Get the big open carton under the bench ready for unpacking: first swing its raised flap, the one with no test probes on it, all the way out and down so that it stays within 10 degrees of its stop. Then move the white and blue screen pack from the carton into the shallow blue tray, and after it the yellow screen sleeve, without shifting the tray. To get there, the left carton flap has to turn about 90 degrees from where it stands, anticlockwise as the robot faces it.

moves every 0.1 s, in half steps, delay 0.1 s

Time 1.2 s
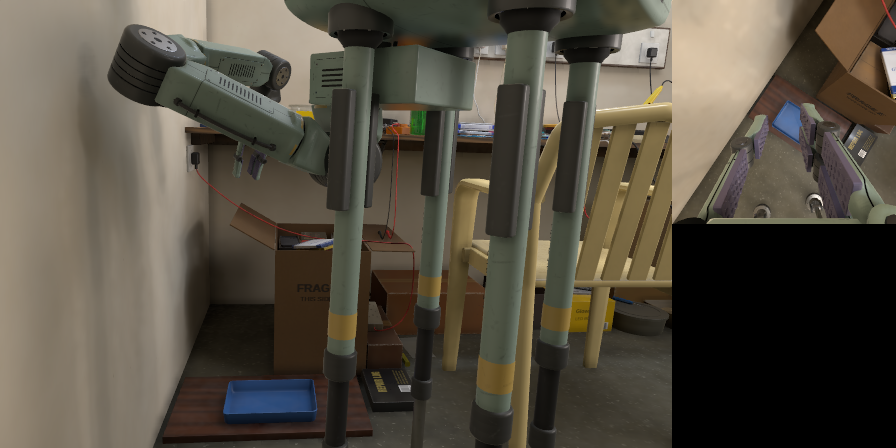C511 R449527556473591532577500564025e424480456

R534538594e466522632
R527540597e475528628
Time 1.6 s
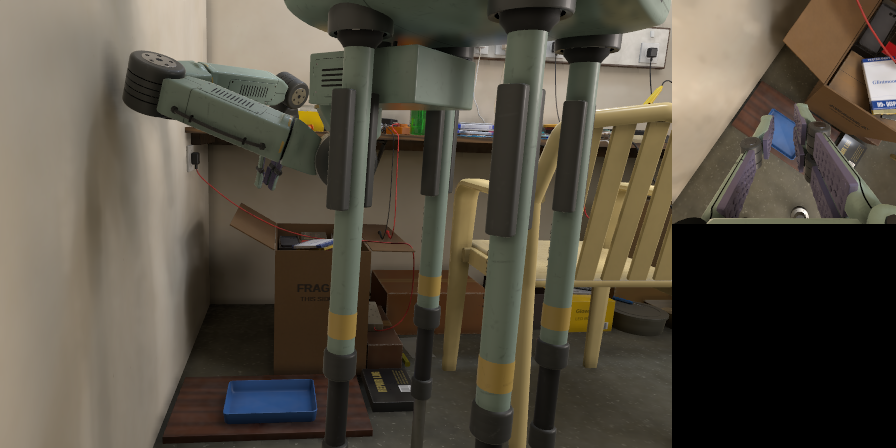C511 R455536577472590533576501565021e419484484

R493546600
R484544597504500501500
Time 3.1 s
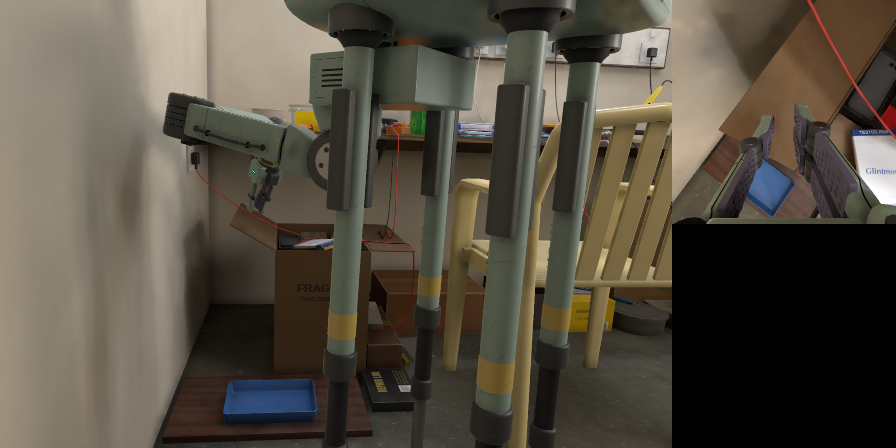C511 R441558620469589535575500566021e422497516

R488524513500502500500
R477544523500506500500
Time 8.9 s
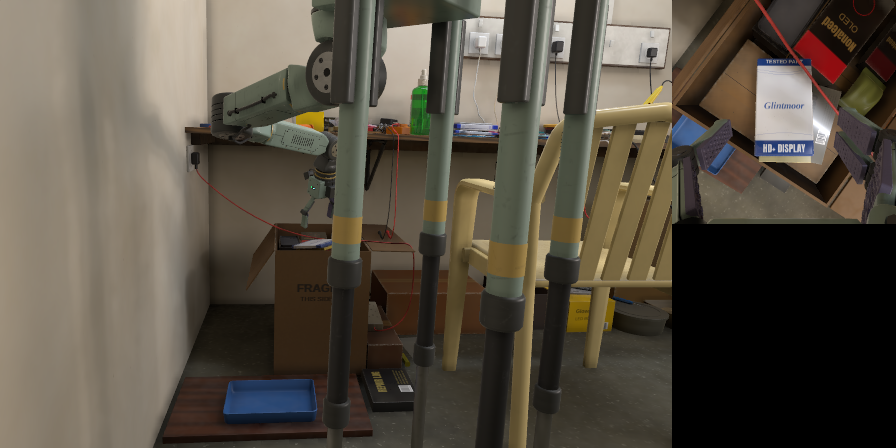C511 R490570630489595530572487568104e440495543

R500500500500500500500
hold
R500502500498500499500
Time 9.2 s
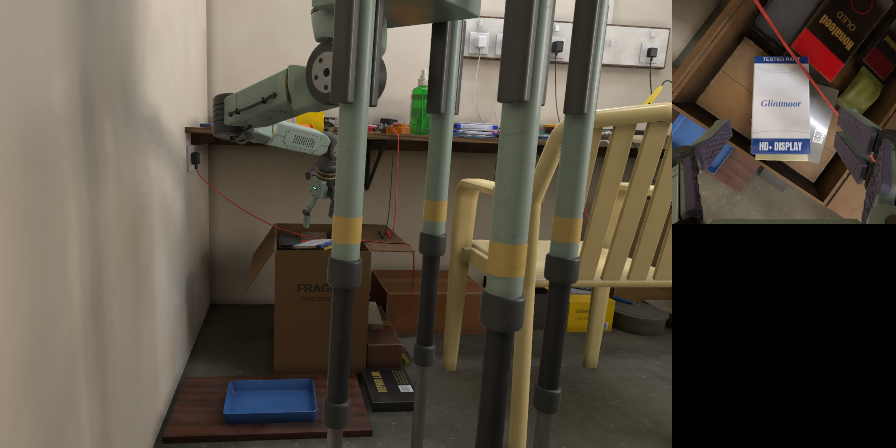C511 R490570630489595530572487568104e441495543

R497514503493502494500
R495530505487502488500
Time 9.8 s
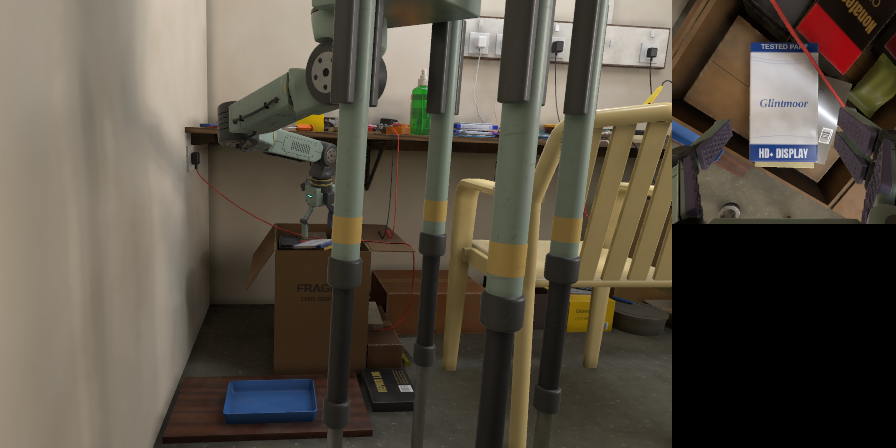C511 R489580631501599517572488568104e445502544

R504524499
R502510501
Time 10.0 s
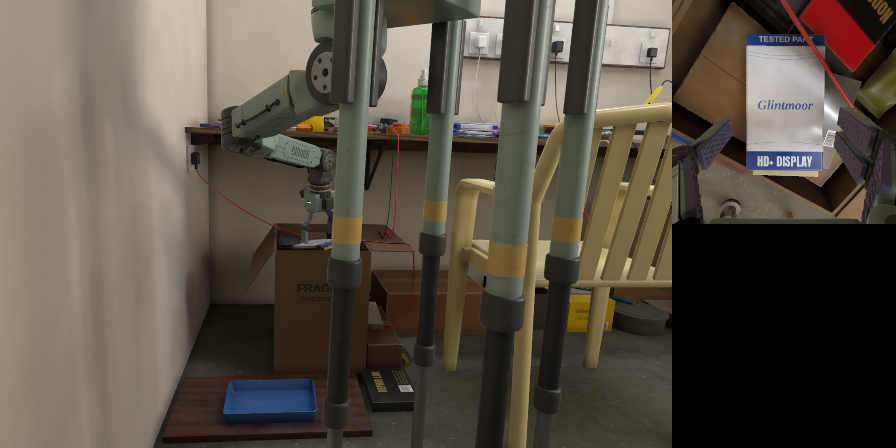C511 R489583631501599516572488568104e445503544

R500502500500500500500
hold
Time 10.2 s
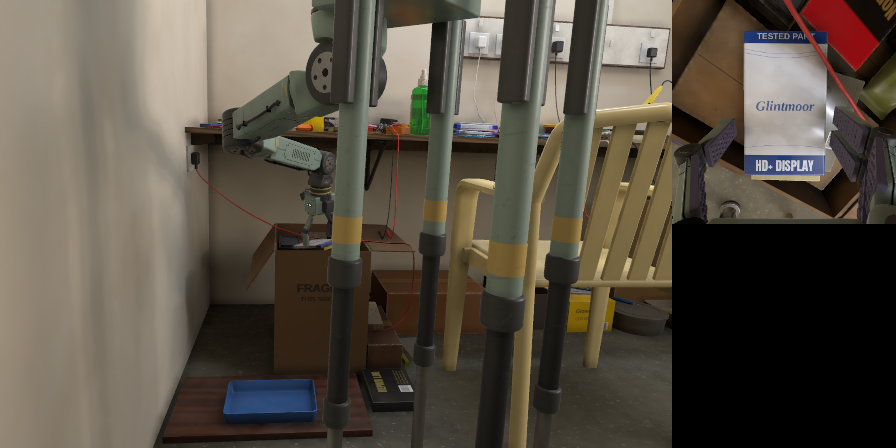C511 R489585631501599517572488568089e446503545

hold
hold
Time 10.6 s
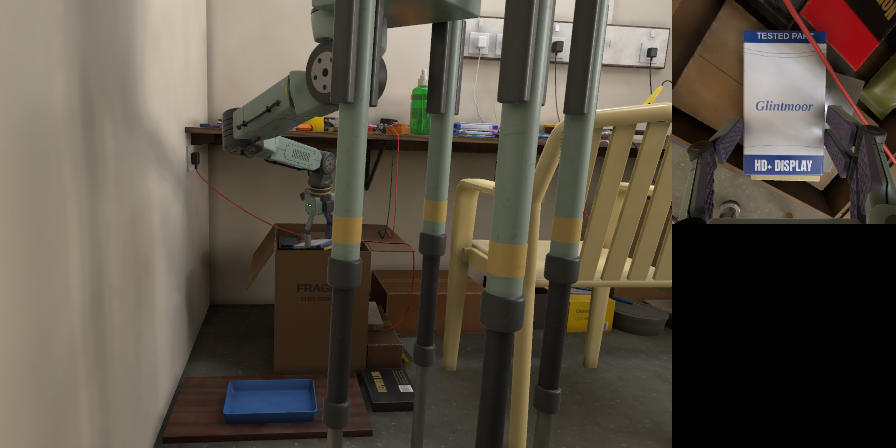C511 R489584631501599516572488568084e446503545

R499488498
R507486481
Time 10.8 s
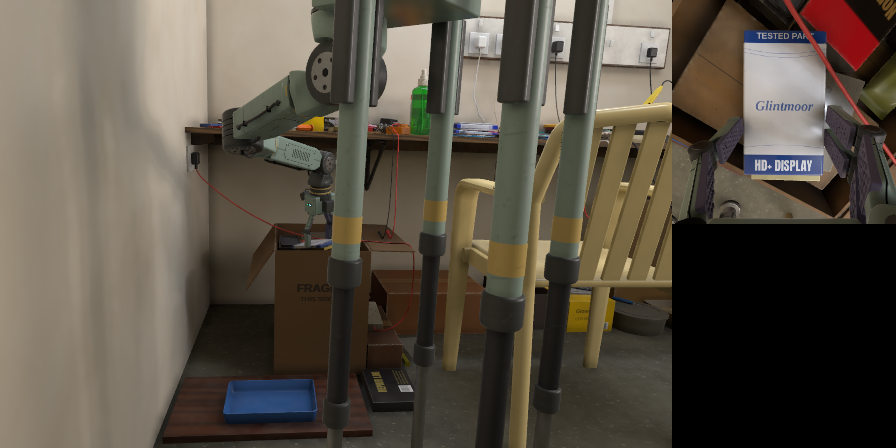C511 R489584631501599516572488568084e445503544

R518484464
R524478449501500502500
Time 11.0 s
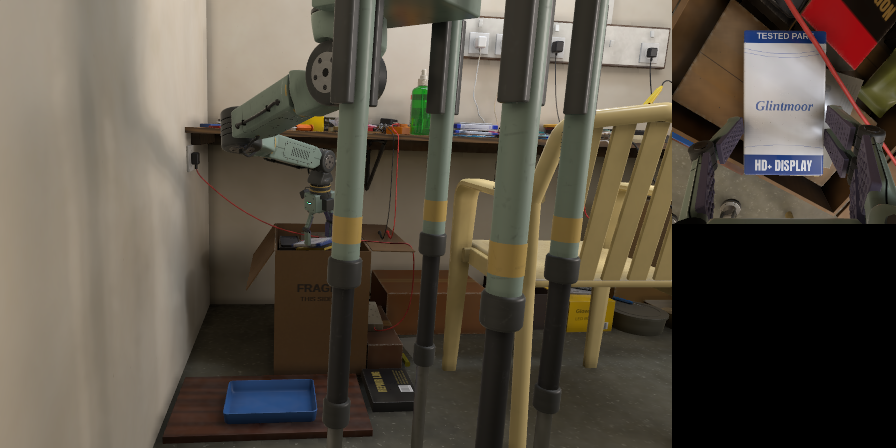C511 R490582628501599516572488568084e443502542

R527470441505500505500
R519460447512498509500
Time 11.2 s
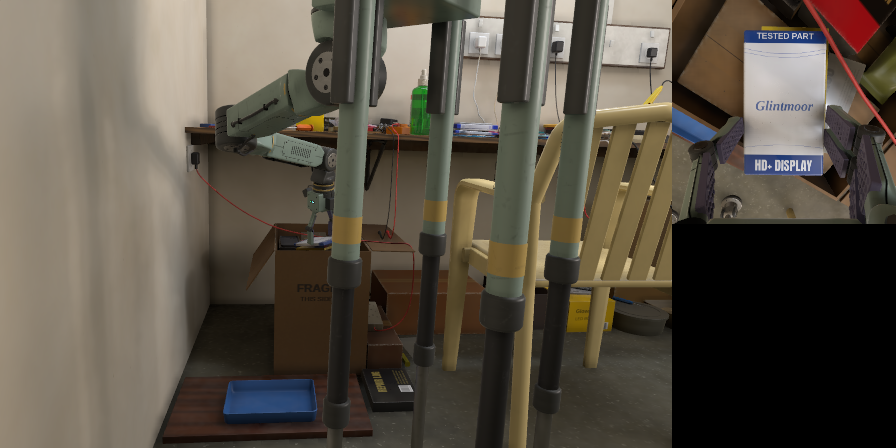C511 R493580624501599517572488568084e441501541

R510452457515496514500
R503454468515498514500
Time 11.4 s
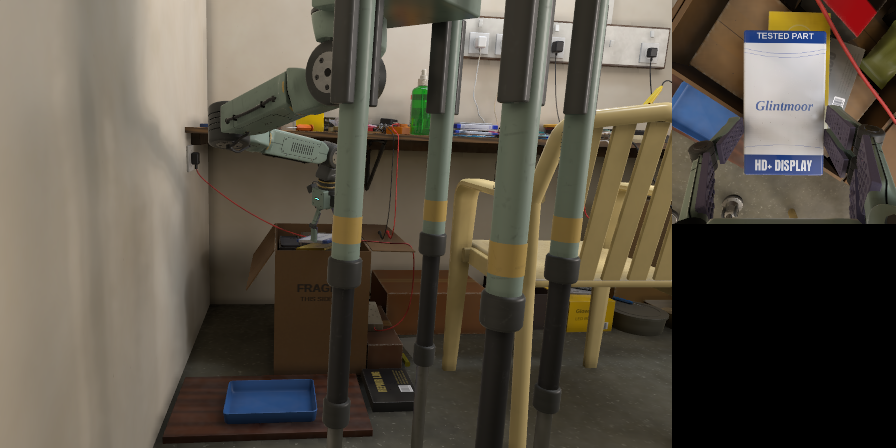C511 R495575617495597523572487568084e437498537

R500466477511498511500
R501480488
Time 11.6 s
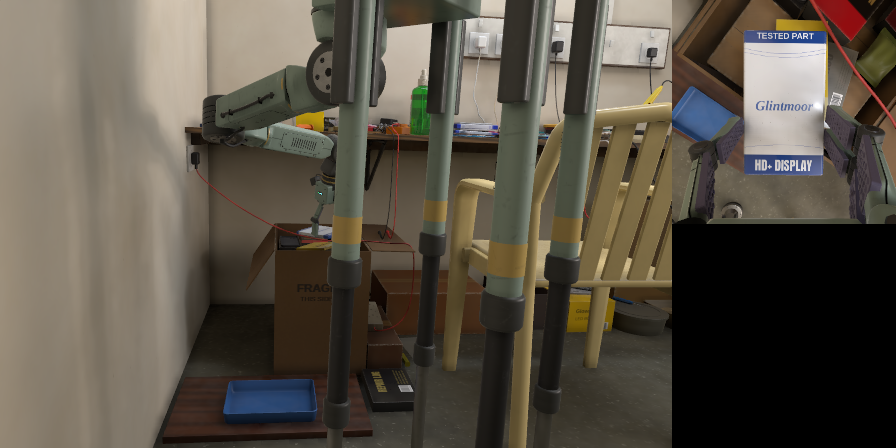C511 R495570614490595529572487568084e435495536

R501494496501500502500
R500500500
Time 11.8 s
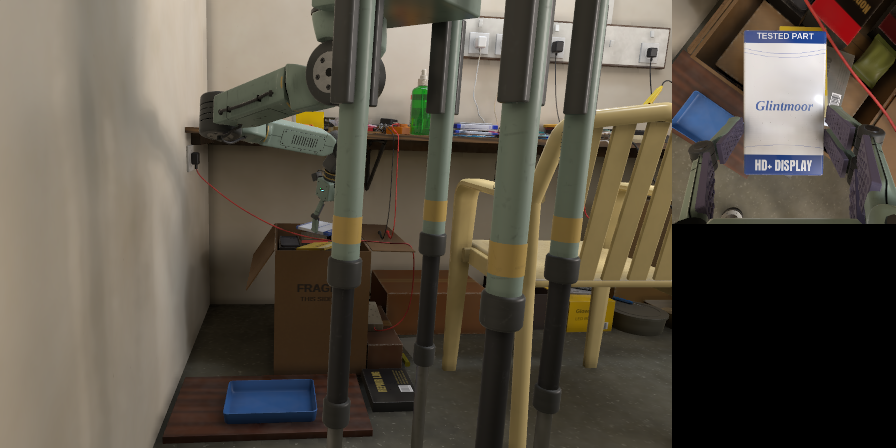C511 R495568613489595530572487568084e435495536

hold
hold
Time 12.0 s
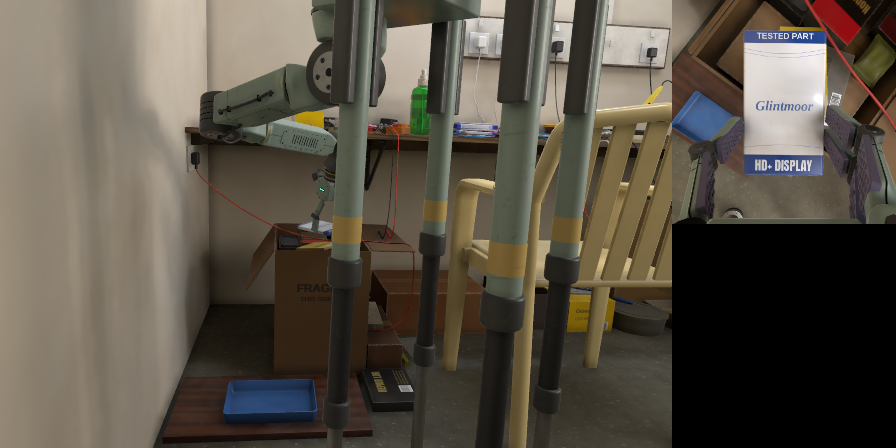C511 R495569613488595530572487568084e435495536

hold
R493504467503504505500
R486508432508508510500e469490462
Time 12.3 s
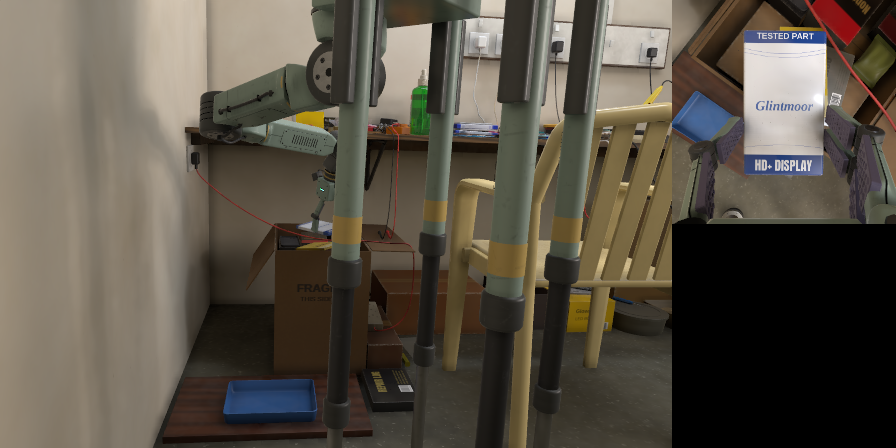C511 R495569612488595530572487568084e434495535

R481512412511512511500e460490448
R478520405509514511500
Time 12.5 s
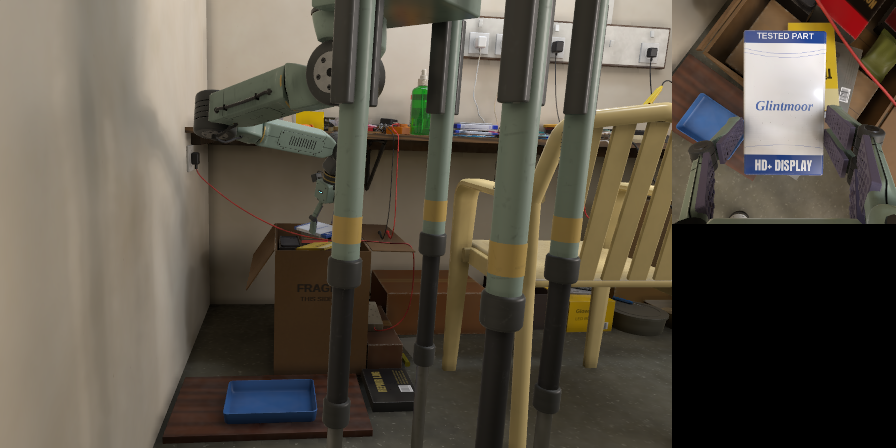C511 R493570603485593535575488565084e429494529

R476536406508516510500
R472548413506516510500
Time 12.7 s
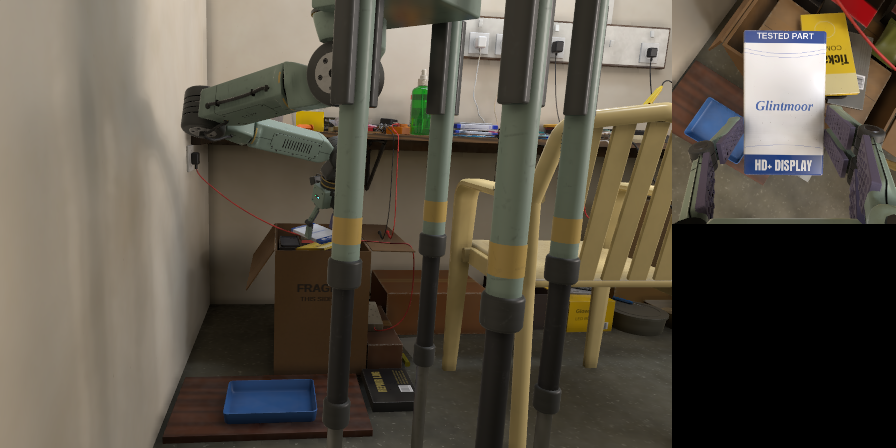C511 R491572593484591539579489560084e425494522

R471562424502518509500e477508446
R470574434498518506500e482506453
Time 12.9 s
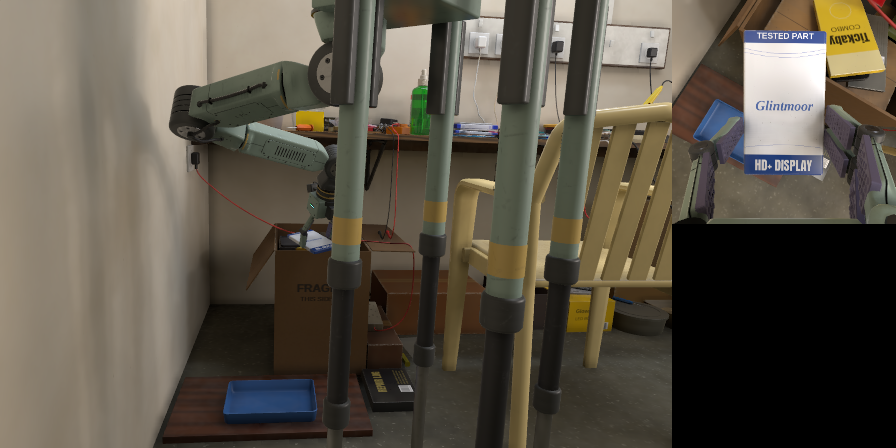C511 R488578584483589542583490554084e422495516

R470584450497518503500e488512461
R470590459493518502500e492518469
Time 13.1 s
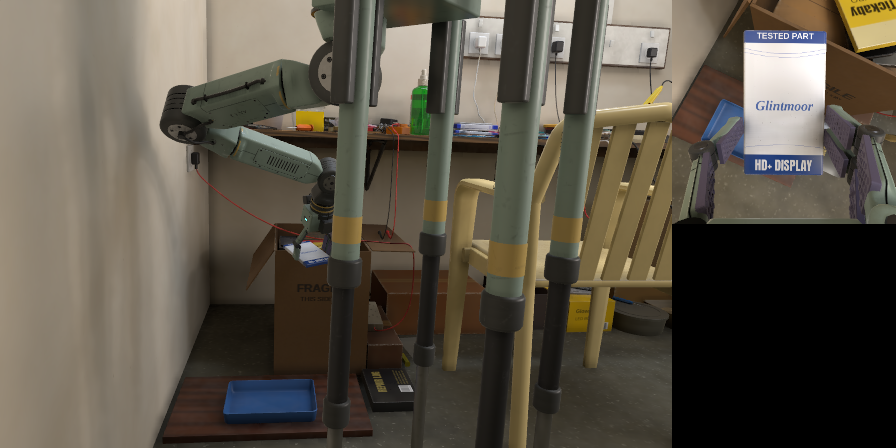C511 R485587577484589542587493549084e421497511

R470594467491518502500e498520479
R471594471492518500500e500518485
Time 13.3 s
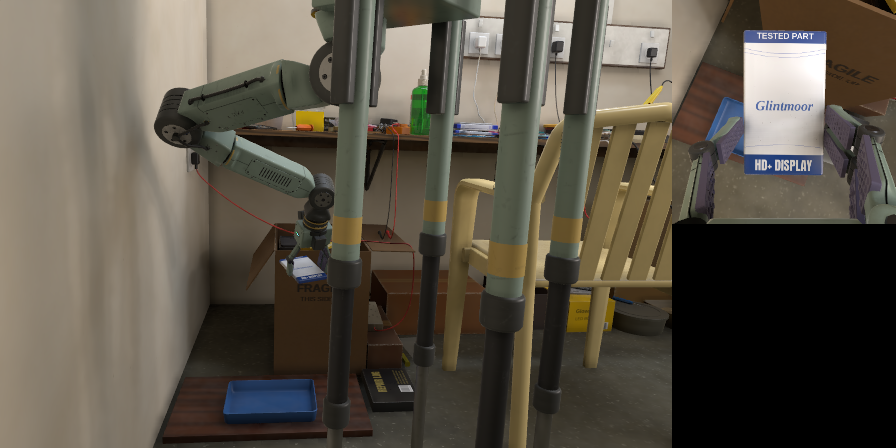C511 R481597573486590541590495542084e421499509

R470594473494520500500e501532473
R470596473493520502500e502558447
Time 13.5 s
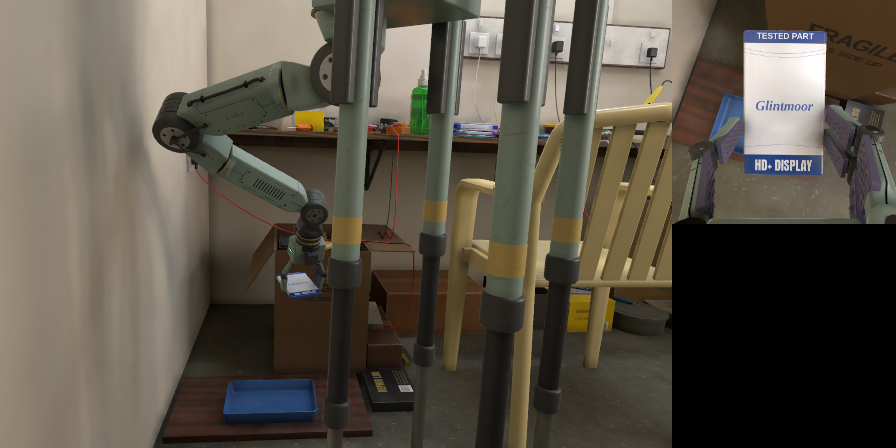C511 R478608571489591539593496536084e421502506

R471594471492518500500e509574430
R471594471492518500500e516574428
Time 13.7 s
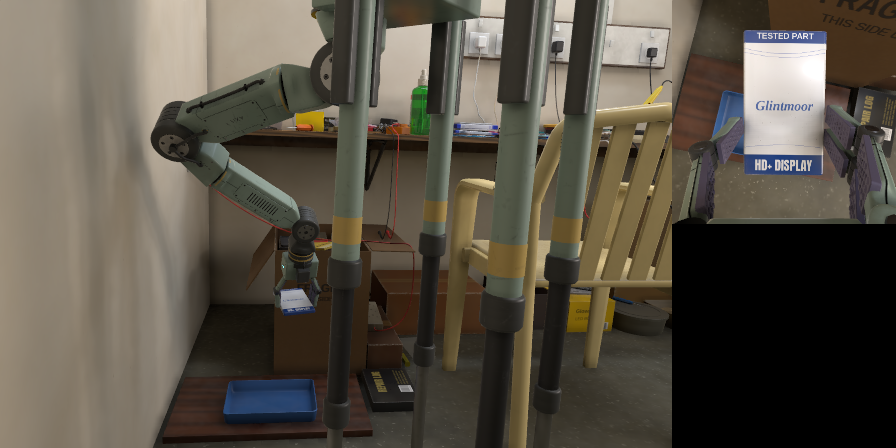C511 R476616568491592538595497531084e421506503

R473594472494518500500e522572434
R473596472494516500500e530574438
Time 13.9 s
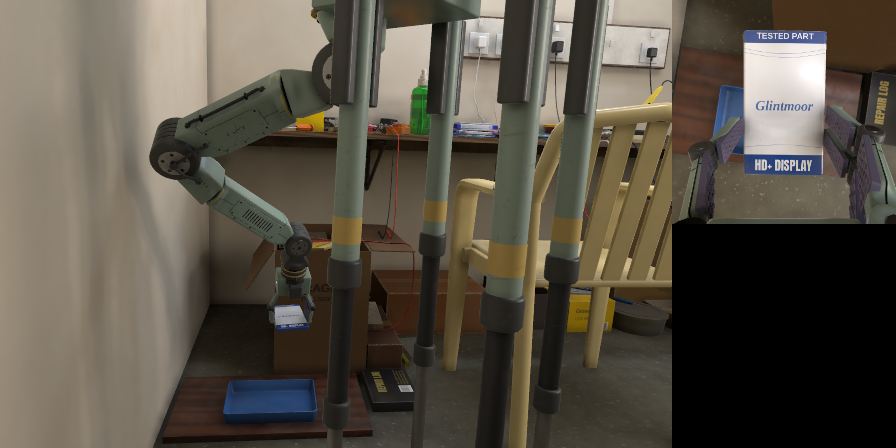C511 R472629565494594535597498522084e424518492

R474596472496512501500e537574440
R475596470496510501500e545572442
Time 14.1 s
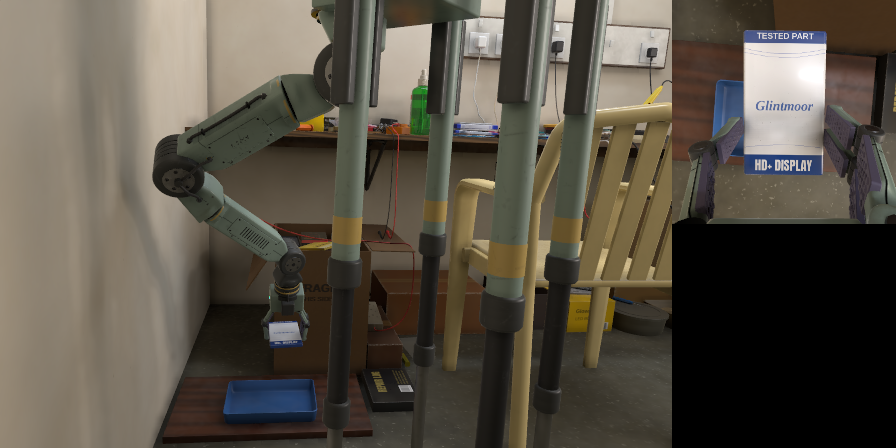C511 R469639562496594533599498517084e428526486

R479592469498508501500e553572442
R483586471e558568447
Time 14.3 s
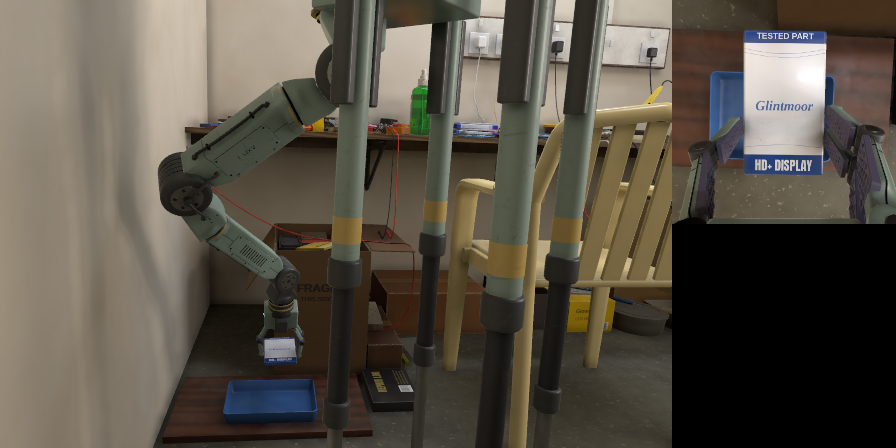C511 R466650558497595532599499513084e434534480

R488570476500502500500e553556459
R492548483e538538473
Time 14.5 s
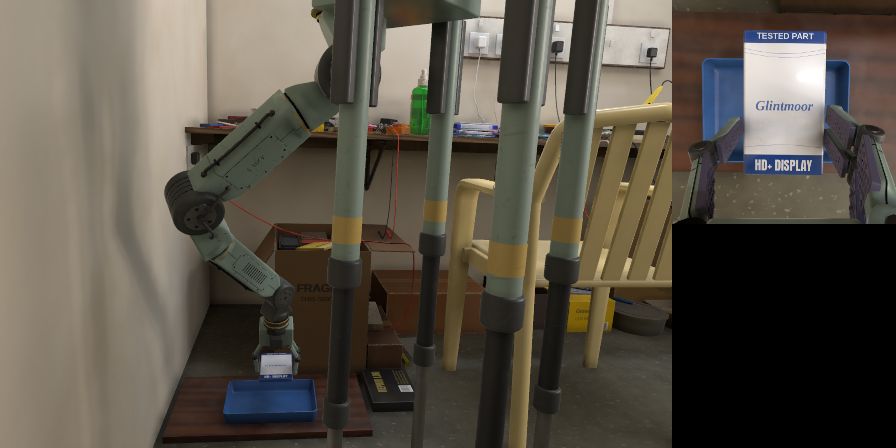C511 R465659555497595532599499512084e440540476

R496524493e520520487
R499506498
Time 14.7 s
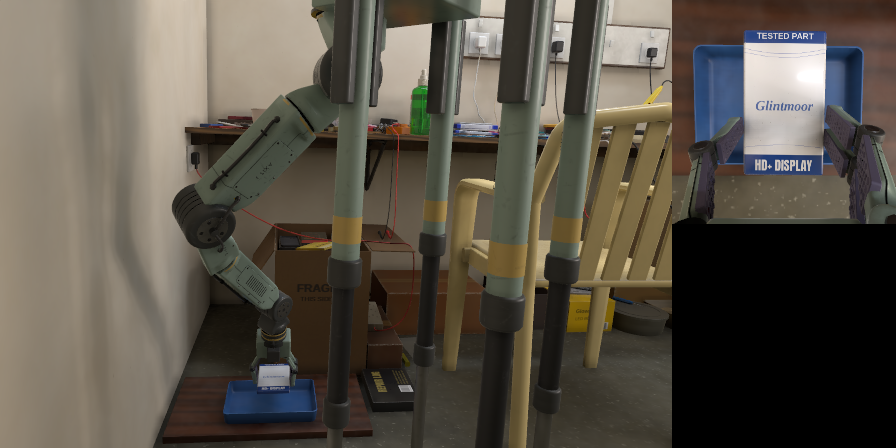C511 R464664554497595532599499512084e442543474

hold
hold
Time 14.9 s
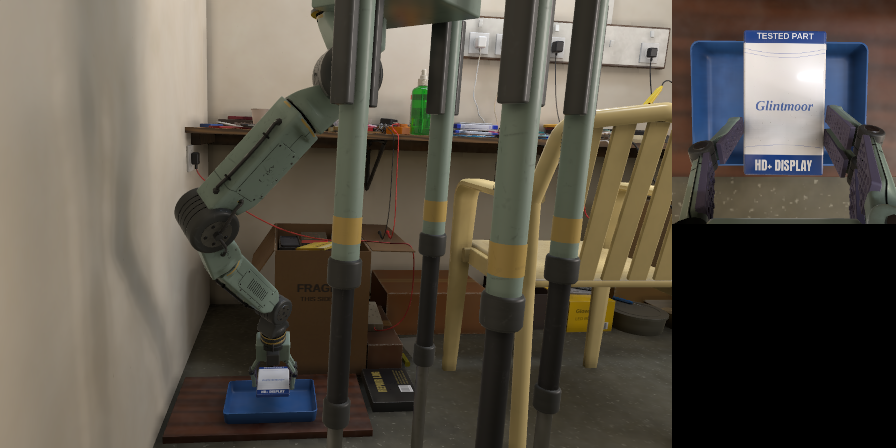C511 R464664554497595532599499512084e442543474

R478508498e505504495
R457520497e511508491
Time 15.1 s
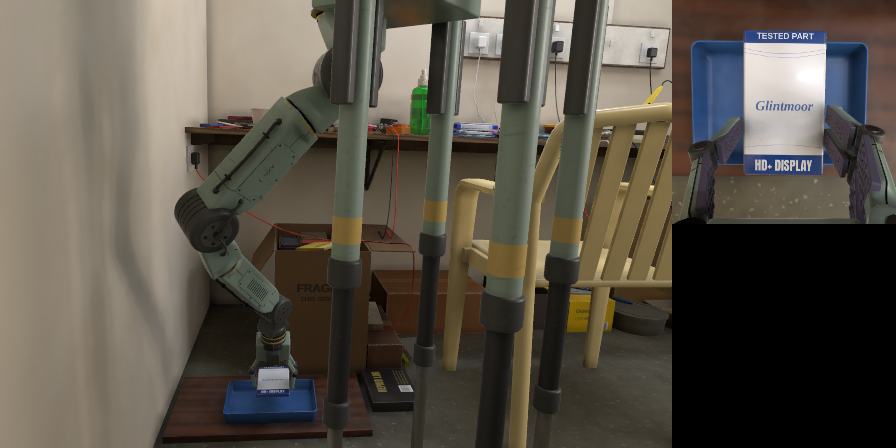C511 R462664554497595531599499512084e443543473

R442528492e515512492
R442534490e518516495
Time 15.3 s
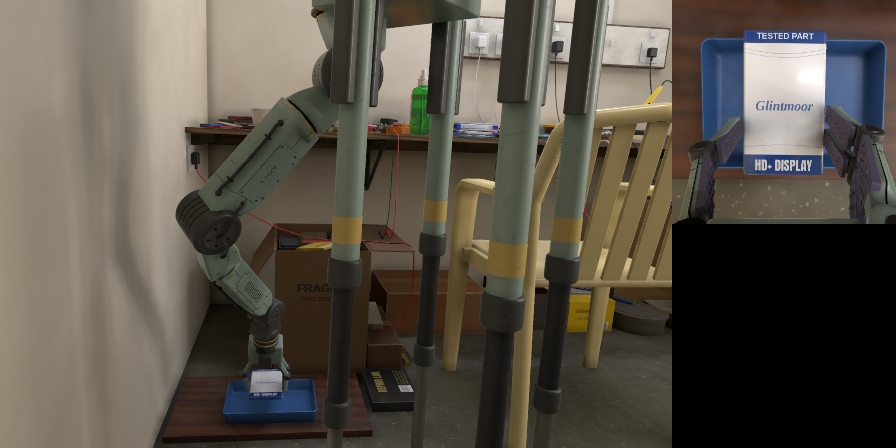C511 R456668553497595531599499512084e444544473

R458540495e526524503
R482546497e535530508
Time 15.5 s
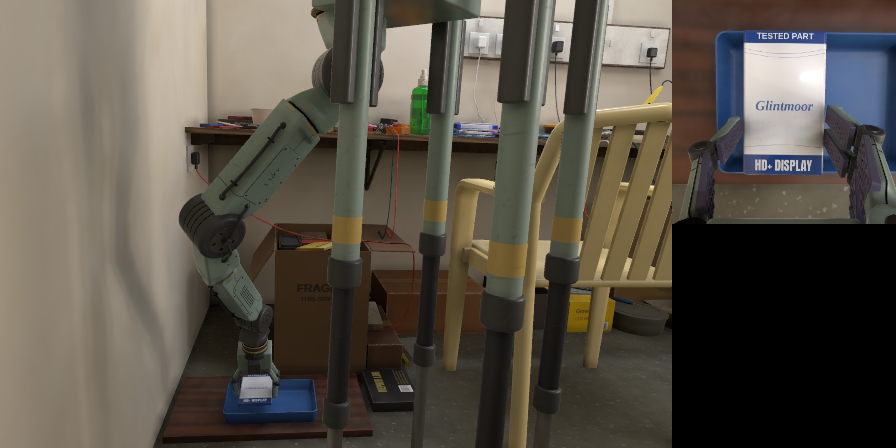C511 R451672552498595532599498512084e447546473

R496542499e539530511
R500534500
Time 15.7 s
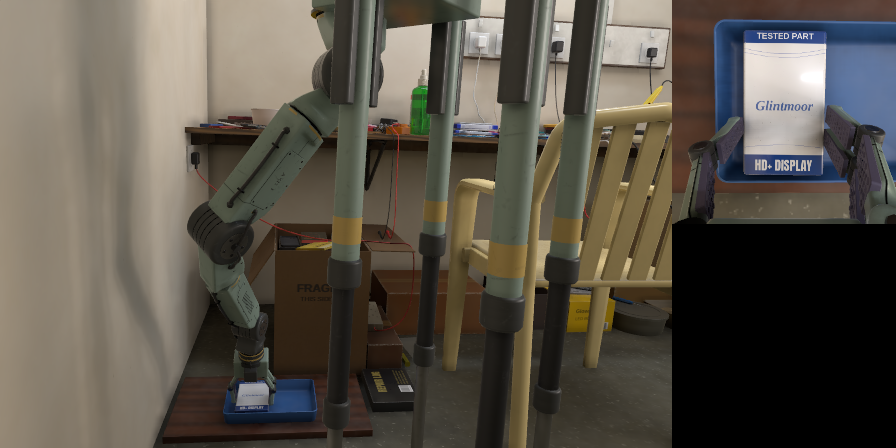C511 R451677552498595532599499512084e451550475

R500522500
R500510500500500500510
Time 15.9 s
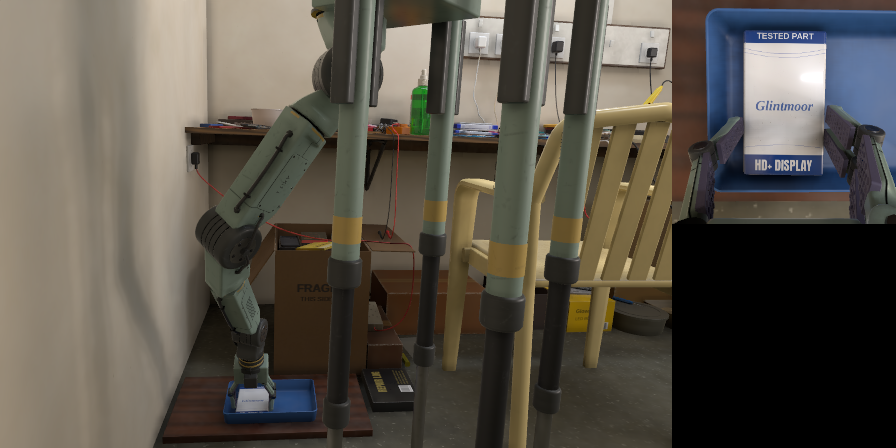C511 R451680552497595532599499512084e452551476

hold
hold
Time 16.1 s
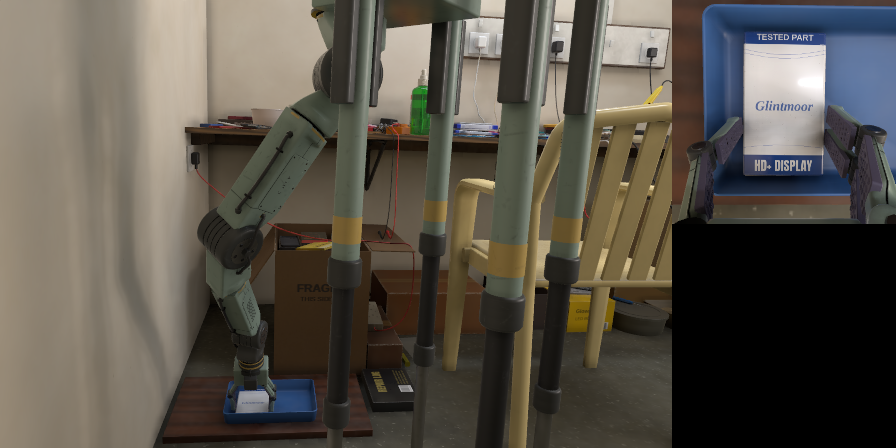C511 R451680552497595532599499512088e453551477

hold
hold
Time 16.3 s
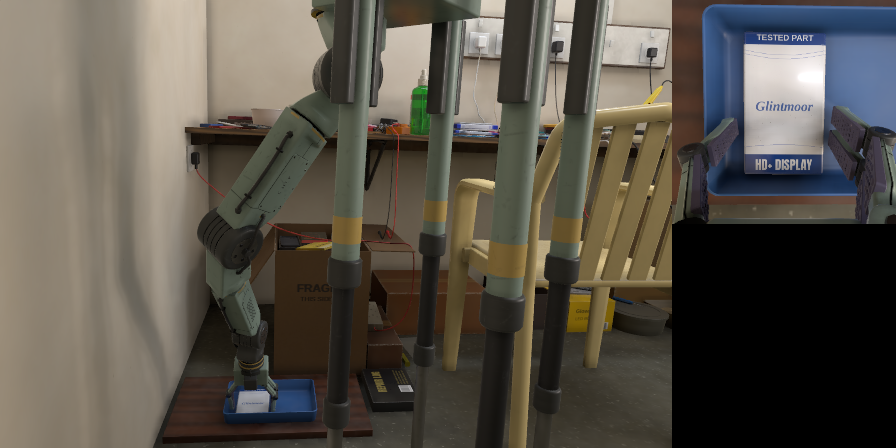C511 R451680552497595532599499512094e453551477

hold
R501470498
R502438499
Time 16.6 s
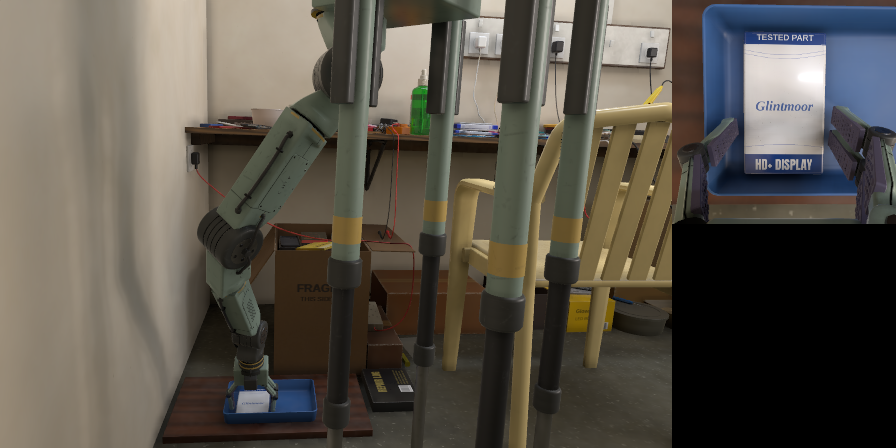C511 R451679552497595531599499512094e453551477

R505414505502496501500
R513402512502494501503
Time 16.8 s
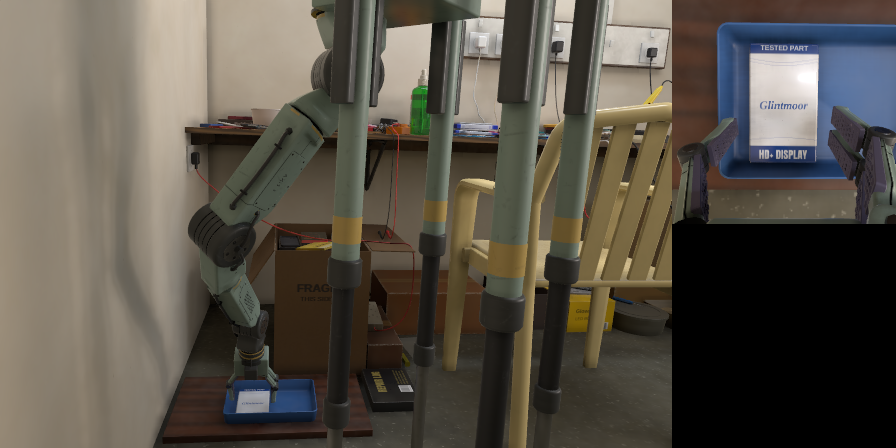C511 R451669552497595532599499513094e449547468

R523398523504490499500
R530404535504488499500
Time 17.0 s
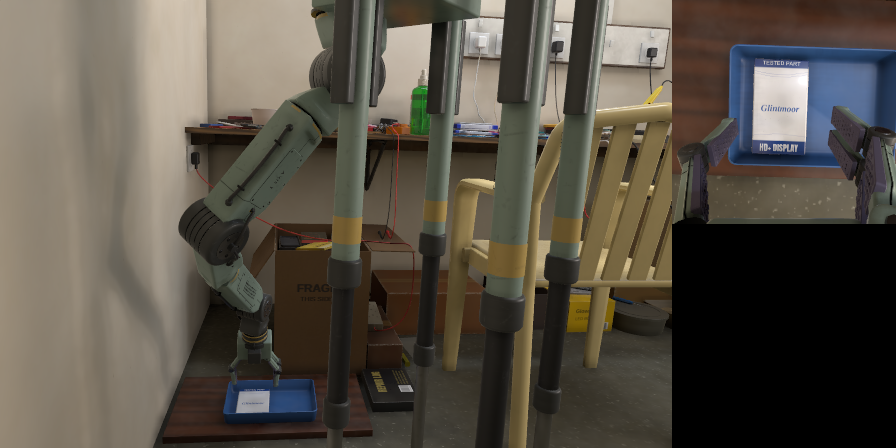C511 R453658554496594533599499516097e448545462

R534402541506486500500
R533406540506484500500
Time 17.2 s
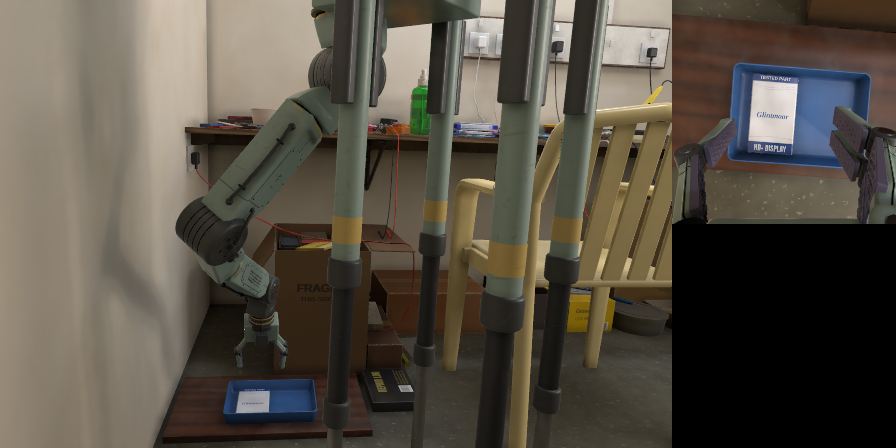C511 R457647559494593535598498521097e449545459

R534406541507484498500
R534404541507486498500
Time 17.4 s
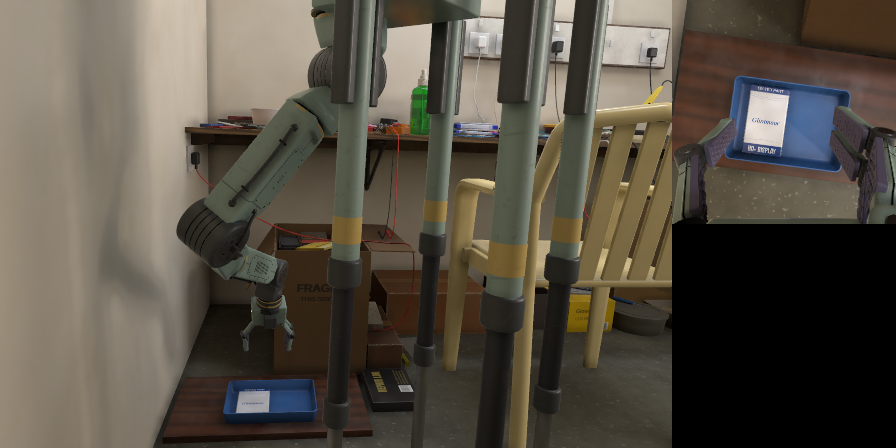C511 R461636563492593537596497527097e450546458

R534404541506486500500
R534404541506484500500
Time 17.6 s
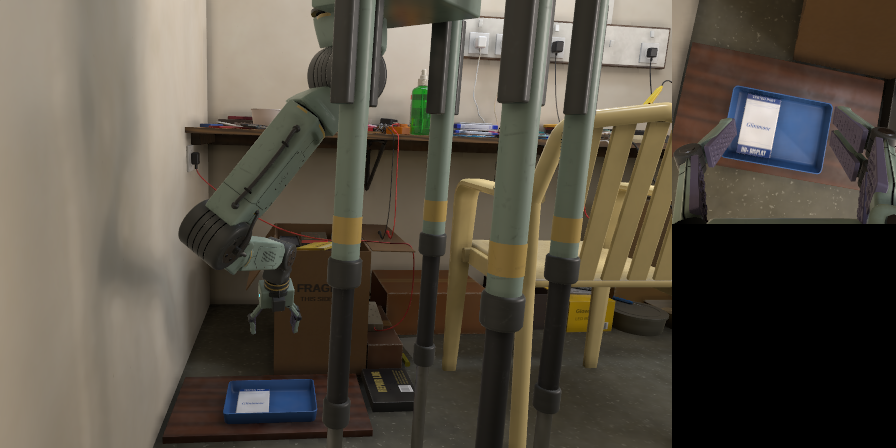C511 R463629566491592538595496531097e450546458

R534402543506484500500e483496531
R534402541506484500500e457480550
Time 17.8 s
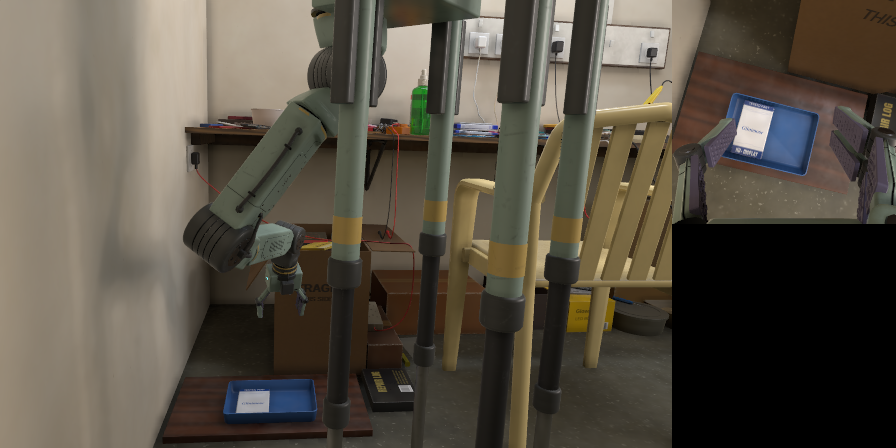C511 R468615571489591540592495538097e450546461

R534404541506486500500e460482555
R536404541506486500500e480494557
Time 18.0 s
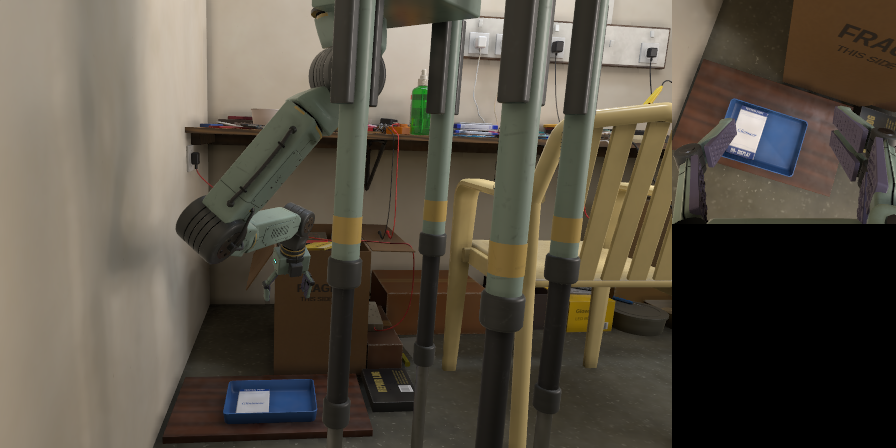C511 R472605576486590542590494543097e446544467

R535404545504484499500e498508562
R534410549505484497500e510514571
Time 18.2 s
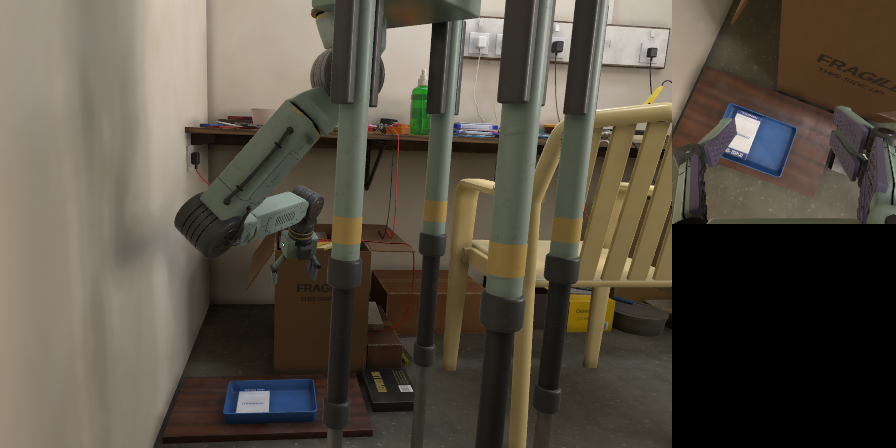C511 R475594580484589542588493548097e445545473

R534420557503486497500e495498592
R535428568501486496500e476472618
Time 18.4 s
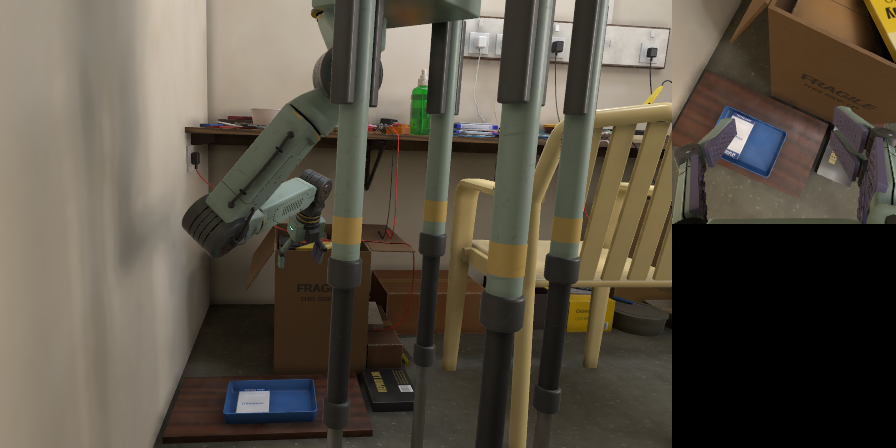C511 R479585586483589542585491553097e445545483

R536438580497486495500e469450637
R535450591496488493500e478438641
